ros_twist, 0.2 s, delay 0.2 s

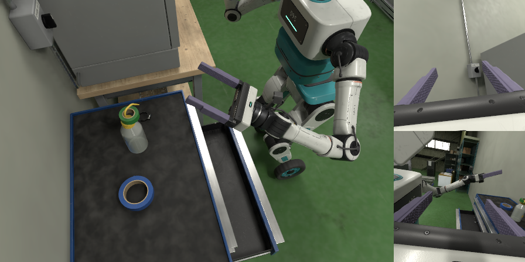R 296 -91 578, 7 100 -7, 100 -7 1, 128. L 600 334 632, 78 -44 45, -49 -87 0, 109. Camera 701 825 1186, -10 -53 -84, -97 24 -4

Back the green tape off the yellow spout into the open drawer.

right_twist: {linear: {x: 0.000, y: 0.000, z: 0.000}, angular: {x: 0.00, y: 0.00, z: 0.00}}
right_gripper: {position: 0.128}
left_twist: {linear: {x: 0.122, y: -0.048, z: -0.096}, angular: {x: -0.21, y: 0.24, z: 0.45}}
left_gripper: {position: 0.104}
